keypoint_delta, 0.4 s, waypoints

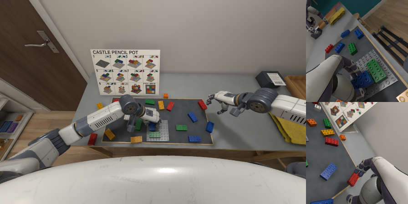R 330 555 313, 0 100 0, -51 0 86, 54, tips 15 12 124, 23 82 125, 6 81 125, -10 40 66, -21 39 60. L -4 638 249, 0 100 -1, -100 0 1, 26, tips 15 -26 124, 24 -67 125, 6 -67 125, -10 -43 56, -22 -42 51. Base. Head -1 58. Camera 696, 0 85 53, 100 0 0

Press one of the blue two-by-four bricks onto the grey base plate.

R500499501502501496499501505t500500500i500500500m500501500r500500500l501500499 L500518499515500498485500498t502477493i499511497m499512495r500501500l500500500 B500500500
